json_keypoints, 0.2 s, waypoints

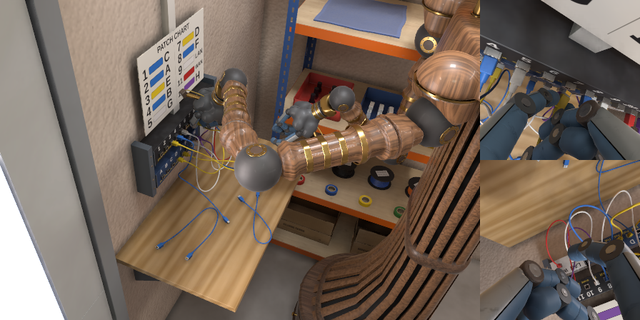R 517 -9 284, 70 2 -71, 68 29 68, 0, tips 0 21 150, 27 0 179, 0 -24 105, -27 0 179. L 777 85 321, 51 -21 -83, 77 -32 55, 0, tips 0 -21 147, 14 -1 182, 0 24 105, -14 1 182. Base. Camera 266 1226 1254, 22 -72 -66, -94 -34 5
{"right": {"points": [432.4, -11.3, 369.3, 509.8, -12.3, 277.1, 523.4, -6.6, 290.6], "thumb": [0.0, 20.5, 149.9], "index": [27.4, 0.3, 178.8], "middle": [0.1, -24.1, 104.8], "ring": [-27.4, 0.1, 178.7]}, "left": {"points": [716.4, 110.2, 421.1, 785.0, 81.4, 326.5, 769.6, 87.8, 315.4], "thumb": [0.0, -21.1, 147.3], "index": [13.7, -0.6, 181.7], "middle": [0.0, 24.3, 104.6], "ring": [-14.2, 0.6, 182.4]}, "base": [0.0, 0.0, 0.000]}

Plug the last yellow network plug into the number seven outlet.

{"right": {"points": [432.4, -11.3, 369.3, 509.9, -12.3, 277.1, 523.5, -6.5, 290.6], "thumb": [0.0, 25.5, 141.9], "index": [27.0, 0.2, 178.6], "middle": [0.1, -25.7, 111.4], "ring": [-27.9, 0.3, 179.4]}, "left": {"points": [716.8, 109.8, 421.2, 785.6, 81.5, 326.4, 770.1, 87.8, 315.4], "thumb": [0.0, -26.2, 140.9], "index": [-2.4, -0.3, 173.0], "middle": [0.0, 25.3, 110.6], "ring": [1.1, 0.3, 174.1]}, "base": [0.1, 0.0, 0.000]}
